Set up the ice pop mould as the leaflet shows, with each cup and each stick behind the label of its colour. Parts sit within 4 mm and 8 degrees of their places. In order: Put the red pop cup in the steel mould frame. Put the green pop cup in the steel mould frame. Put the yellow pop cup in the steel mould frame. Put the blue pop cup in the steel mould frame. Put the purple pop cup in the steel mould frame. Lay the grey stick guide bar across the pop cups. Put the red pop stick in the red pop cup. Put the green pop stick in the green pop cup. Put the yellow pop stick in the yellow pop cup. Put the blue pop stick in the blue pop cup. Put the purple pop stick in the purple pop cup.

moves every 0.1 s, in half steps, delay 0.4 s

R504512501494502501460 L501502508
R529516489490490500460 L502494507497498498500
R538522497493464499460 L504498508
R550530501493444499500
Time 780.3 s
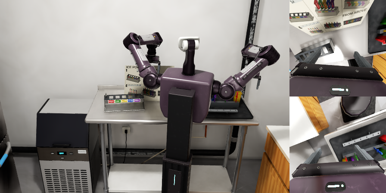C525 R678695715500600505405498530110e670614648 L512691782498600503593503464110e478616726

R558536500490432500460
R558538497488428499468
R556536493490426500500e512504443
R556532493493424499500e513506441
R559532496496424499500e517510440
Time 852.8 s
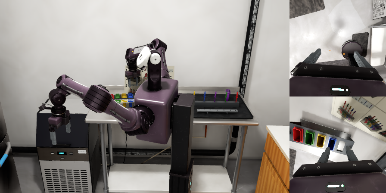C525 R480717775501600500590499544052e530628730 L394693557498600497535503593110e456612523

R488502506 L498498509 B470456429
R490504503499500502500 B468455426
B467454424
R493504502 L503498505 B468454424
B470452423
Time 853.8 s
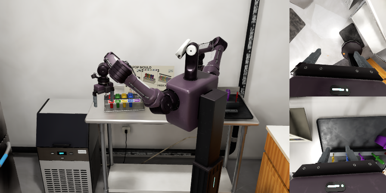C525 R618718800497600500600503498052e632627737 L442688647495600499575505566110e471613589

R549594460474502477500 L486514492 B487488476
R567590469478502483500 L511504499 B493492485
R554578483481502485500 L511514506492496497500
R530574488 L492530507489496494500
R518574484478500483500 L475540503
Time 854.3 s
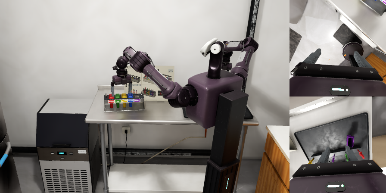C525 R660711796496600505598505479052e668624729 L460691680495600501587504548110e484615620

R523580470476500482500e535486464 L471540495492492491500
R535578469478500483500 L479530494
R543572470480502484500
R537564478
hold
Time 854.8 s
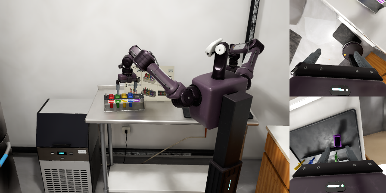C525 R673715792498600502597503475052e672625728 L468690683494600500588505546110e487615624

hold
hold
R525582481483504486500e544488463
R528606481484506485500
R530610481
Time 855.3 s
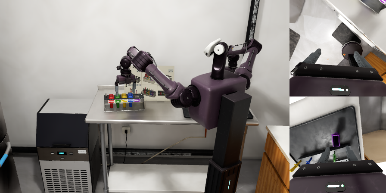C525 R674717790500600499597500475052e671626729 L467691682496600500588504548110e487615624

R532600479483504486500
R533586477
hold
hold
hold
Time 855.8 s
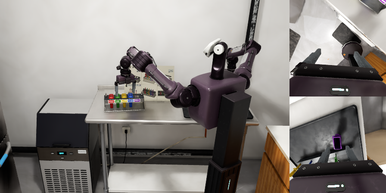C525 R672724792500600500596500473052e671628731 L467691682496600500588504548110e487615624

hold
hold
hold
hold
R532580472
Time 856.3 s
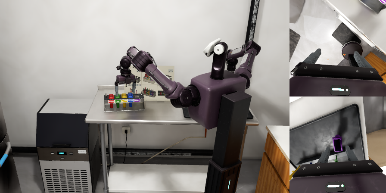C525 R672727792499600500596501472052e671630732 L467691682496600500588504548110e487615624

R532594469
R530600468
R529598469483498486500
R531594471
R531590471
R531580471
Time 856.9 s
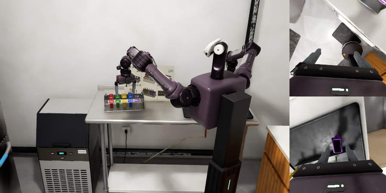C525 R672730792500600500596500472052e672631733 L467691682496600500588504548110e487615624

hold
hold
R532564469483500486460
R532564469483500486460
R532564472483500486460
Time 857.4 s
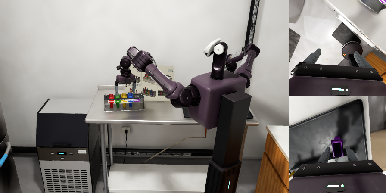C525 R672737792500600500596500473052e672635734 L467691682496600500588504548110e487615624

R532564472483502486460
R532564472483502486469
R533564470483500486500
hold
hold
hold
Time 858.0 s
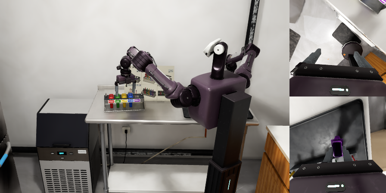C525 R672737792500600500596500473029e672635734 L467691682496600500588504548110e487615624

hold
R532540472
R532510472483502486500
R530478475483506486500
R526452480483508486500
R519434485484510488500
R501432488486510489500
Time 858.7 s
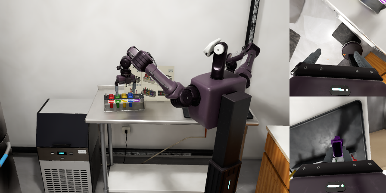C525 R672733792500600500596500473029e672634734 L467691683496600500588504548110e487615624

R466460481484510488500e529452437
R430490476484512488500e536466444
R407518476486510489500e535470449 L487522500
R403536478487510490500
R416548478487510490500
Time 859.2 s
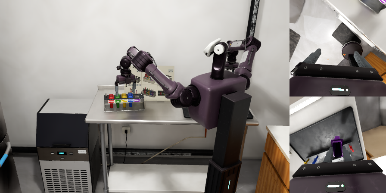C525 R669705790500600500594500466029e668621727 L467691682496600500588504548110e487615624

R434546484488510493500
R458544492489508494500
R477542497
R496542502
hold
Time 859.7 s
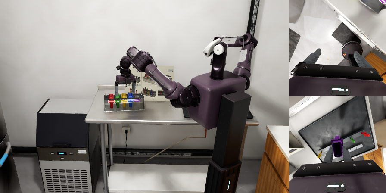C525 R643698786500600500591500459029e661617726 L466691682496600500588504548110e487615624

hold
hold
R517538508492506494500
hold
R514538508 B504505507
B510514519
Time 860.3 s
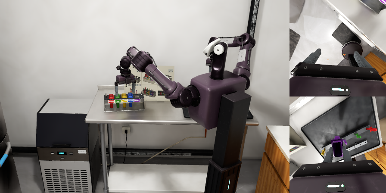C525 R634699783500600499591500458029e658616727 L466691682496600500588504548110e487616624

B517525533
B523534545
R502540507 L467530497 B528542555
R511544509489506489500 L471528498496492492500 B531547563
L481522498 B533551568
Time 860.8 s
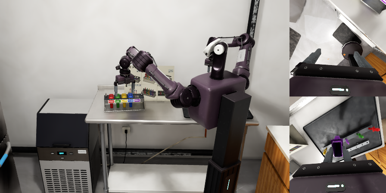C525 R628699785499600500592501460029e653617729 L464690679495600500586505550110e484615622

R528544507 L498516496 B536555570
R538530497495502496500 L535504491496500499500 B539557567
R545494487501498506500 L555460497501502508500 B542557560
R532452497505496514500 L555444505503504512500 B536549553
R533466516502498514500 L554456522 B527539553
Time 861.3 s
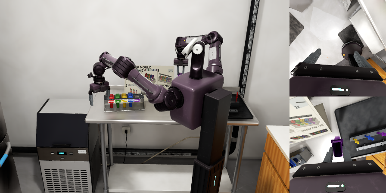C525 R563699789502600499598498480029e604617739 L423693649498600499572502569110e462616596

R534490524 L548474533 B519529546
B512520534
B505511520
L497500510
hold
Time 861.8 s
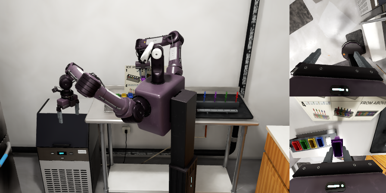C525 R493698772503600500600497504029e560617736 L391693604497600499555503583110e447612558

R494498505 L498498509501498498500
L499498512
hold
hold
R495498503
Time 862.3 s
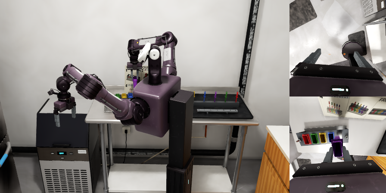C525 R481699768501600500599499510029e548618735 L390692594497600497550504586110e446612550

hold
hold
hold
R515520507500500500500 L506502505500500500500
R522536507502502501500
